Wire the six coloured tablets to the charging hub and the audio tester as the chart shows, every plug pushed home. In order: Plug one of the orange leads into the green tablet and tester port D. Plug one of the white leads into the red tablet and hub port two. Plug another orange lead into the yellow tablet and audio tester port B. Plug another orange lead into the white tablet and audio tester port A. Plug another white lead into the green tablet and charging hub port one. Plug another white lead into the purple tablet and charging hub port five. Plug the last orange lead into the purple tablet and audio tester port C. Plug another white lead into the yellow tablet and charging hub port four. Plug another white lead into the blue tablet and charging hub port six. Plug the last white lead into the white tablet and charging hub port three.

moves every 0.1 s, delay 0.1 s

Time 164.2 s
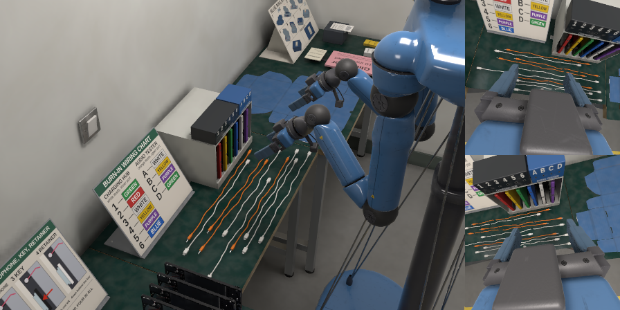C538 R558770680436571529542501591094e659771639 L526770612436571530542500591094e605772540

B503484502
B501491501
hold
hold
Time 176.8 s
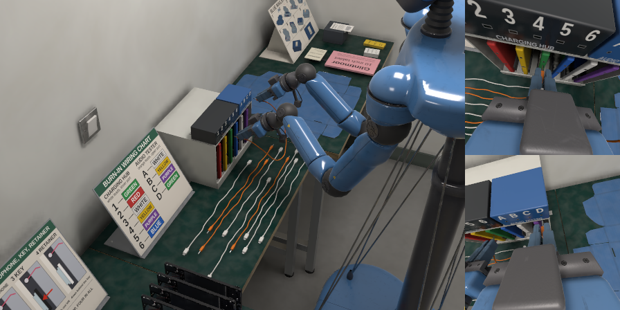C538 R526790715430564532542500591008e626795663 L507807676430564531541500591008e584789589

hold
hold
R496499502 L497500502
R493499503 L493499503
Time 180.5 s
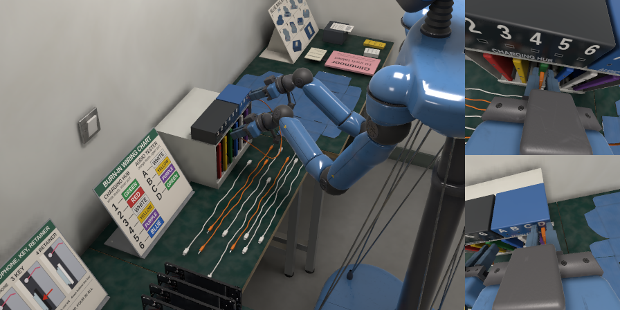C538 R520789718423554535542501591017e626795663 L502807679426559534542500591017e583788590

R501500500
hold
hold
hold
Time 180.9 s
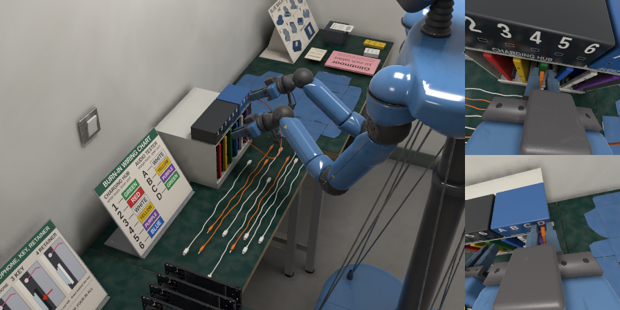C538 R520789718423554535542501591017e627795663 L502807679426559534542500591017e583788590

hold
R506497497499500497500 L510495495499500497500
R513494494497500493503 L522490490498500494500
R520492491496500492500 L533491485498500495500
R526493488497500493500 L540495481
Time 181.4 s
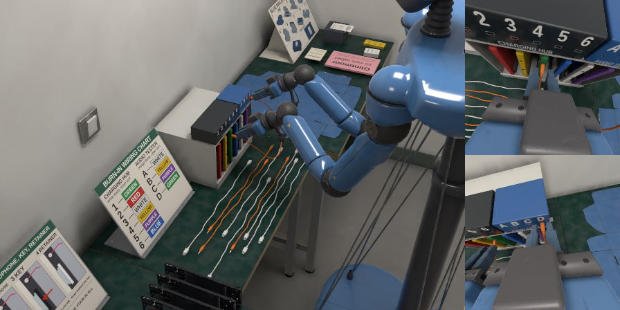C538 R524788716427560533542500591017e626795663 L509804676430563533542500591017e584789589

R533497484498500496500 L544499479
R536502481499501498500 L544500477500498500500
R534509478499504499500 L536503469500494500500
R529515477499507498500 L524507462499490500500
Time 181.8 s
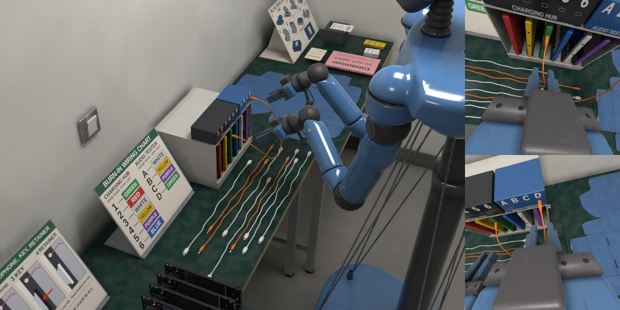C538 R538787709431565533543500590020e633797659 L527804666430564531540500592017e593794579

R522522476499510497500 L506509459499486500500
R516527476499513497500 L492511458500483500500
R512529477498514498500 L485512459500482500500
R510530477498514498500 L483511460500482500500
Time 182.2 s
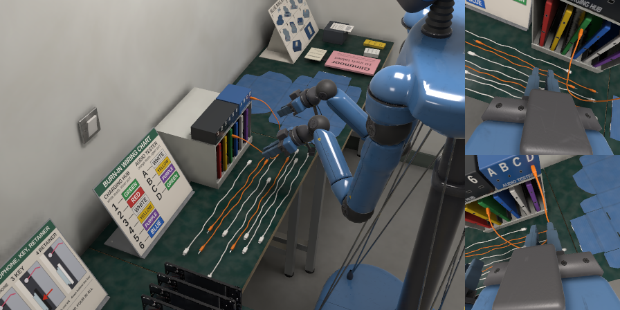C538 R548798698440568543558500581020e647798651 L529809648425564515519500598017e598797569

R510530477498514497500 L484511460500482500500
R510530477497514497500 L484511460499482500500
R509530478497515497500 L484511461499482500500
R508530479497515497500 L483511461500482500500
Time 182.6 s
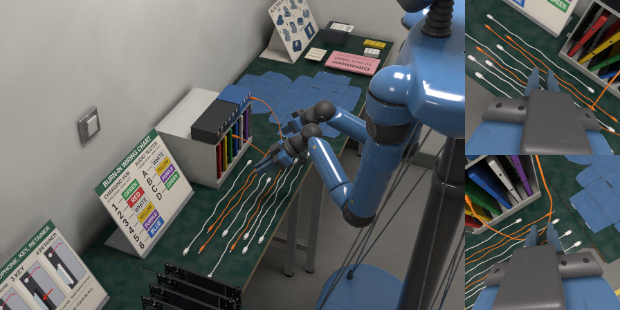C538 R553813687456572553577500564020e654798651 L521814628424564491488500599017e598798563

R505528481496514498500 L481511461500482500500
R503526484495514498500 L479510462500483500500
R502525486495514497500 L476510463500483500500
R500524488495514497500 L472510464500482500500
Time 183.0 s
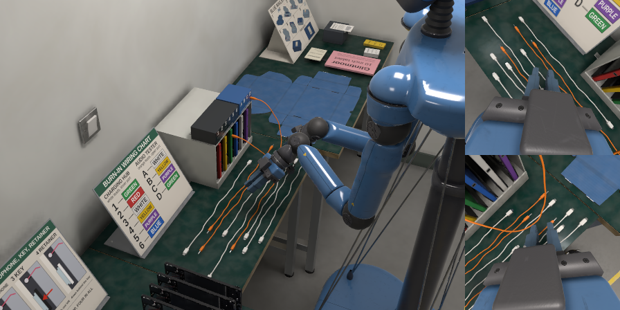C538 R555824680469576557588500548020e651798651 L513819612428564473465500594017e597798562

R498524490495513498500 L469510466500483500500
R496523491495513498500 L467509468499484500500
R494522492495514498500 L465508470499484500500
R490521495494514499500 L463508472500485500500
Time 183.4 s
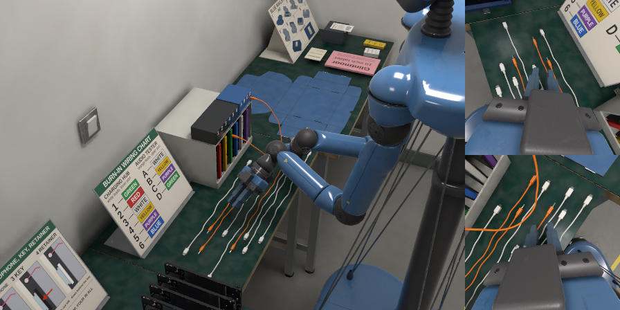C538 R554834676484581557596500528020e643798650 L498823597438564455441500581017e591797566

R481517502495513499500 L463508472500486500500
R473512508496511499500 L463508472500486500500
R467507513496509500500 L462508473500485500500
R464503516497507500500 L462507473500485500500
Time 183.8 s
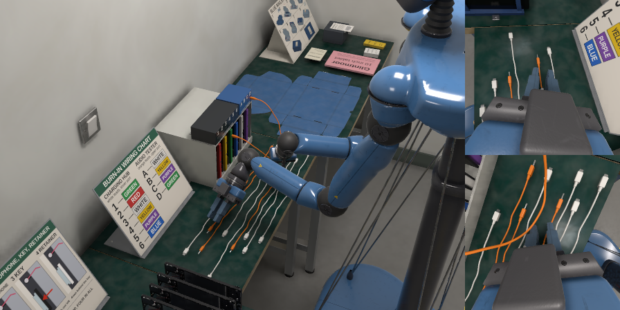C538 R544841677495585553600500509020e629796650 L482827584450564442424501565017e578793571

R464500516498506500500 L463507474500486501500
R467499515498506500500 L465507475500487501500
R476500512498504501500 L473505481501490500500
R485500507499503501500 L482503488501493500500
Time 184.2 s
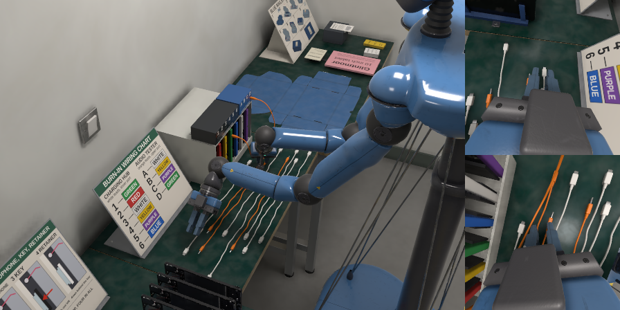C538 R528842684501586550600500499020e610790652 L466831572464564432412500547017e560785575

R492499504 L491501494
R497499502 L497499498500499500500
L500500499
R500499500
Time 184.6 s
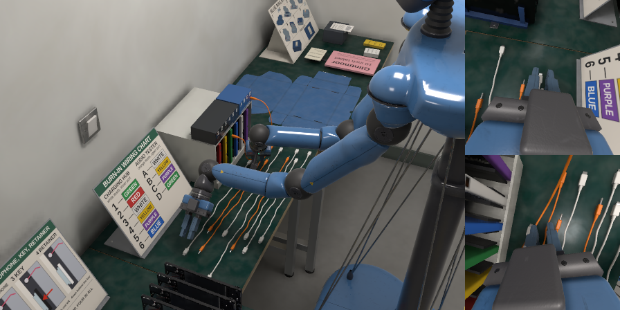C538 R525842686501587550600500497020e605787653 L462831569467564431410500543017e553780577

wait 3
L500499500
hold
L500499500
R500499499 L500499500
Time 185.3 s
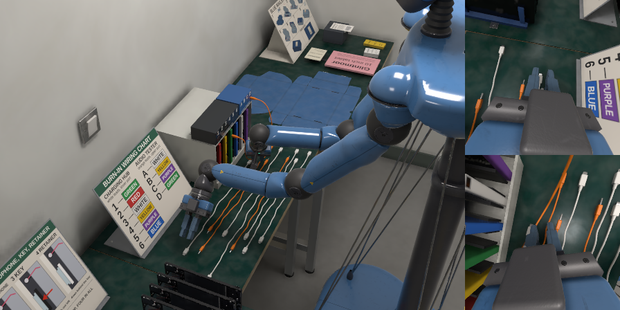C538 R525842686501587550600500497020e605788653 L462831569467564431410500543017e553780577

hold
hold
hold
R497499501504502500500 L500508499
R493499501508503501500 L499517498500501500500
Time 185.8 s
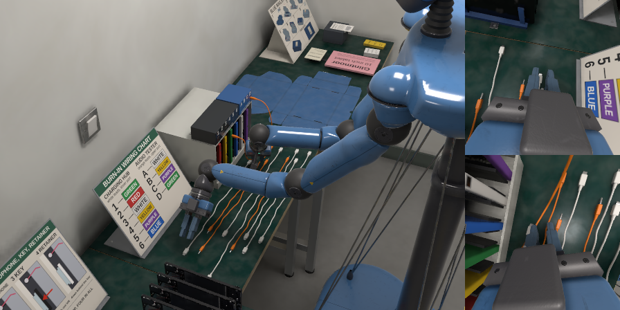C538 R525842686501587550600500497020e605788653 L462831569467564431410500543017e553780577

R491499500510504501500 L498523498
R490499500512504501500 L499526498500501500500
R489499501513505501500 L500522499
R490499501513505500500 L500514500501501500483
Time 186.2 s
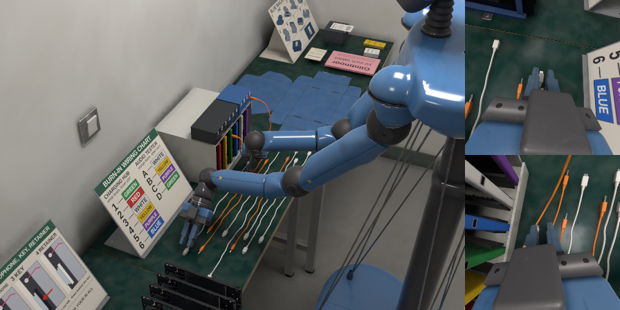C538 R522842686503578562600503492020e599784650 L462841569466564431410500544017e550777577

R491500501512504500500 L500507500
R492502500510503500500 L500502500500500500500
R496507500506502500500
R498511500
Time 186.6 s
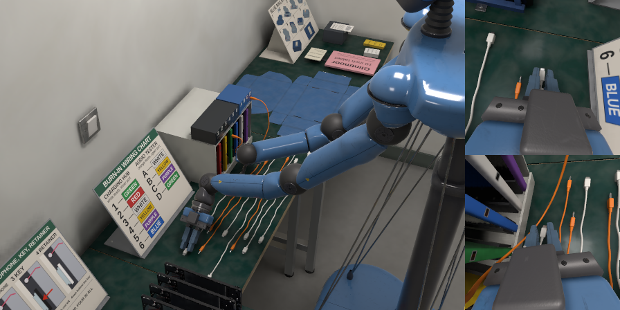C538 R518842686508565575599505486020e588776647 L462845569466564432411500545012e549776578

R500508500
hold
hold
R500502500499500500480
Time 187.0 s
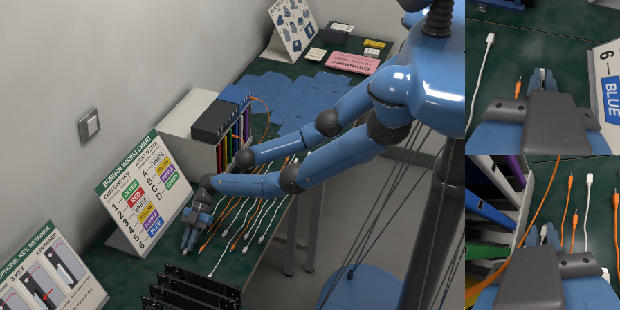C538 R517845686508564577599505485020e584772647 L462845569466564431411500545012e549776578

hold
hold
hold
hold
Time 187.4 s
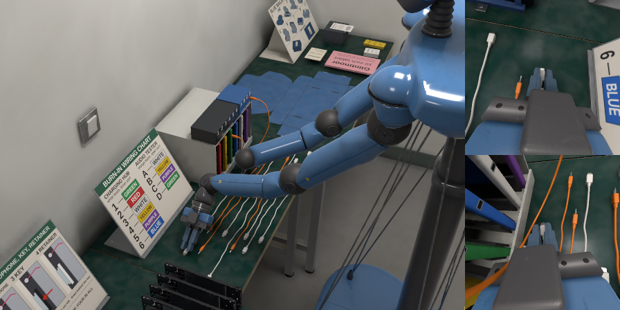C538 R517845686508564576599505485011e584772647 L462845569466564431410500545012e549776578

hold
R500501500
hold
L499501500
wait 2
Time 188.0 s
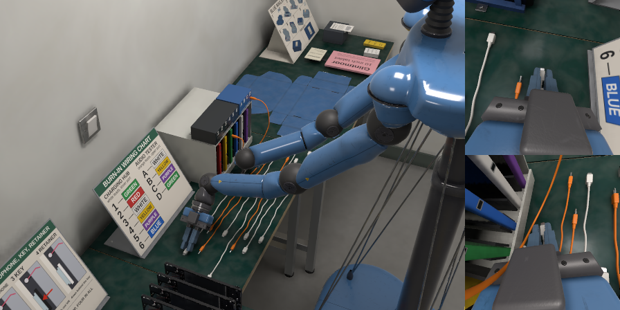C538 R517845686508564576599505485011e584772647 L462845569466564431410500545012e548776578

hold
R501499499497500501500 L505491499500502500500
R502495497494500501500 L510480499500504500500
R505491496492500501500 L513475500500509500500
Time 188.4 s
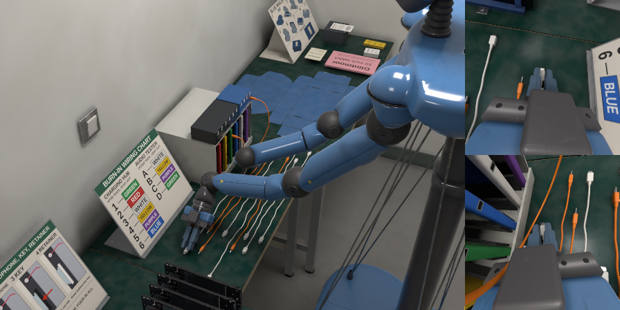C538 R517845686508567574599505485011e586774647 L463842569465565432411500547012e551778577

R506488495491499501500 L513473502500514500500
R510487493492496501500 L513475503499517501500
R515485490493493500500 L513477505499518501500
R520485488496490499500 L514479509500519500500
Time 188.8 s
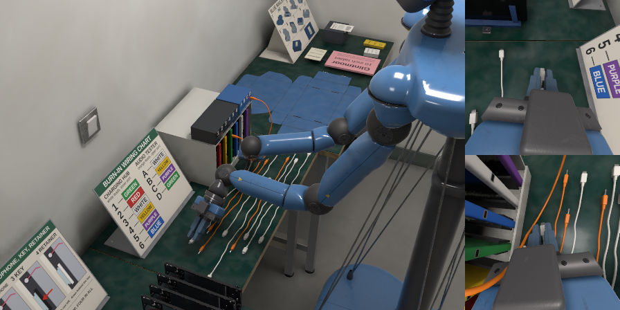C538 R521839683503576565599505489011e596782649 L469831570451565442424500565012e568789570

R523486488500488499500 L515481512500519500500
R524486488502486499500 L518483516500518501500
R523486487502486499500 L522486519500518501500
R524487487502487498500 L526490525499518500500
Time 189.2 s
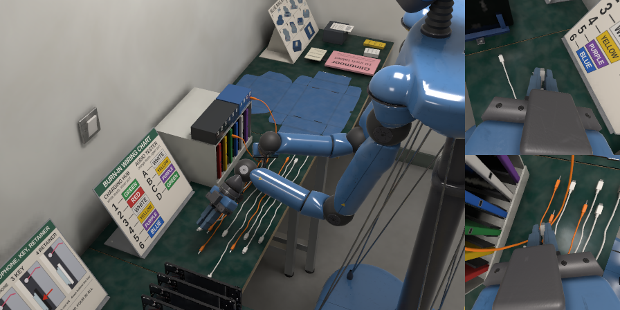C538 R531832677491577564600504509011e613792648 L476823576436564458445499584012e582795564

R523487488502487498500 L529494530499518500500
R521486489502486499500 L531495533500519500500
R518485490502486499500 L532495534501519500500
R514484492502487500500 L532495535501518500500
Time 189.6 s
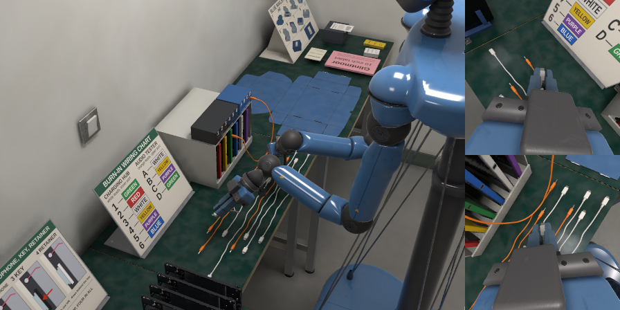C538 R541826672479575562595502530011e629796648 L489820590427564478471500596012e595798558

R509483494502487500500 L531496534500518500500
R505483497503486500500 L531497534500519500500
R501482499503486501500 L532496536500519500500
R497480501502487501500 L533497537500518500500
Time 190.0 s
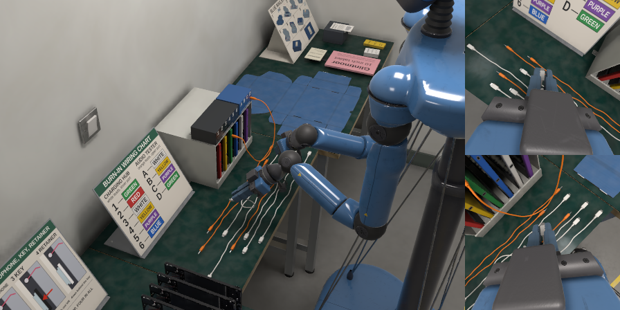C538 R544818670466573559587500550011e639798649 L504818605423564500500500600012e604798552

R495480502502487501500 L534499538501517499500
R493480503502486502500 L534502538501516499500
R491479504502486502500 L533504539500515500500
R490479505502487502500 L529506542500513500500
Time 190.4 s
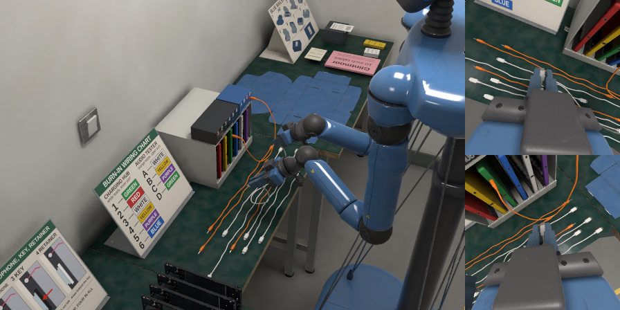C538 R542809671452570553574500567011e643798650 L519818622426564519525500597012e607798547

R490479505502487502500 L522507544500512499500
R490479505502486502500 L502506541500509499500
R490478505502486503500 L478504536501506499500
R488478505502487503500 L463501529
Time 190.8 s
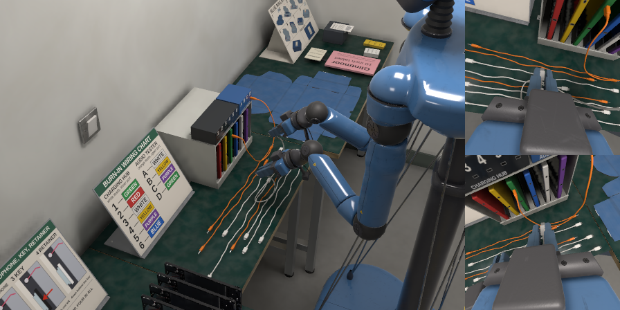C538 R537799673438567542556500583011e642798651 L522820642430564531541500591012e602798556

R485478506501488502500 L457500523500501500500
R482479508501490501500 L456500520
R480481509501493501500 L458500518
R483486508500496501500 L466499514
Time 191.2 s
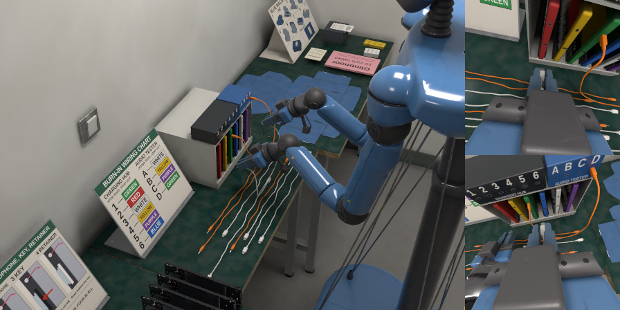C538 R530790676432565533544500590011e637798652 L505820650430564532542500591012e594797566

R487491506 L475499510
R493495503 L486499506
R497497501 L494499502
R500498500 L498499500
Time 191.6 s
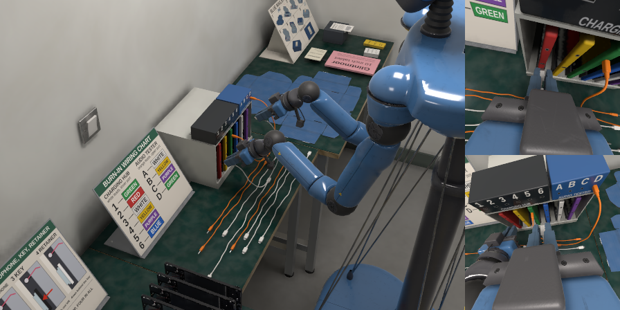C538 R525787678430565532542500591011e630797653 L496820655430564532542500591012e586794574

hold
L500500500
hold
hold
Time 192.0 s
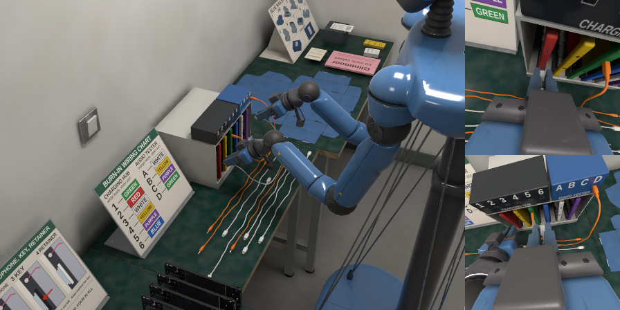C538 R525787678430564532542501591011e629797653 L495820655430564532542500591012e586794574

R500500500
hold
hold
hold
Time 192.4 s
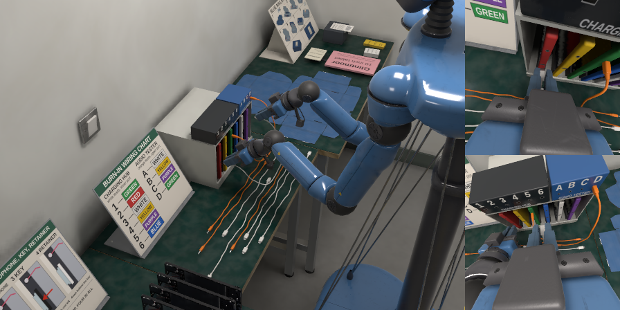C538 R525787678430564532542501591011e629797653 L496820655430564532542500591012e586794574

hold
hold
hold
hold
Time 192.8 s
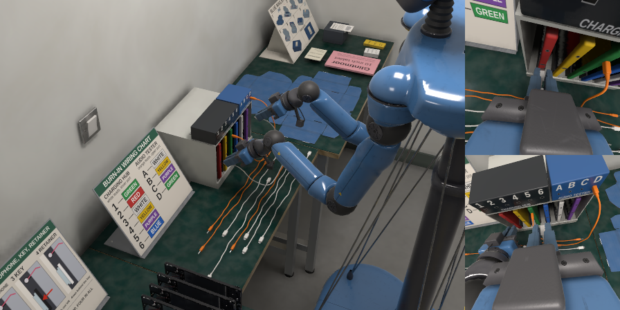C538 R525787678430564532542501591011e629797653 L495820655430564532542500591012e586794574

hold
hold
hold
hold
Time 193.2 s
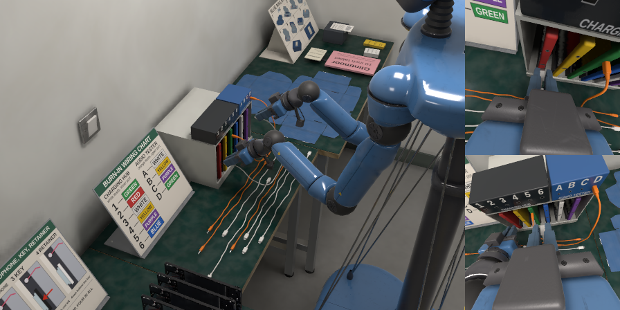C538 R525787678430564532542501591011e629797653 L495820655430564532542500591012e586794574

hold
L496499502
L492499503
L492500503501500501500
L494499503501500502500
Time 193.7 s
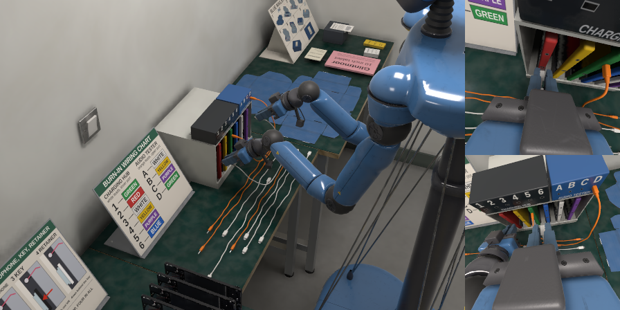C538 R525787678430564532542501591011e629797653 L493820655430564532541500591012e585794575

L493499503501500504500
L492499504502500504500
L491499504503500504500
L490499505503500505500
